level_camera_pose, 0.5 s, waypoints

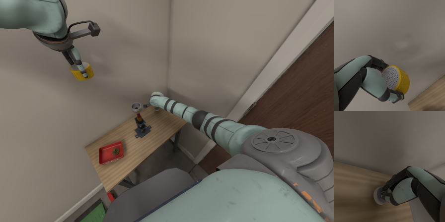R -66 640 552, 1 100 0, -9 0 100, 4, tips 13 30 104, 18 45 104, 3 49 105. L -284 214 342, 0 100 -1, 71 -1 -70, 51, tips 12 -7 104, 18 -70 106, 4 -70 106. Base. Camera 1446, 2 78 62, 100 -2 0
R484660388501600500491500600004t500500500i500500500m500500500 L429554335500600499571499430051t500500500i500500500m500500500 B500500500

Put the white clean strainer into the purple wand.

R482630384498600503470496595000t500507498i500496499m501495499 L429554335500600499571499430036t502474496i498516498m500509498
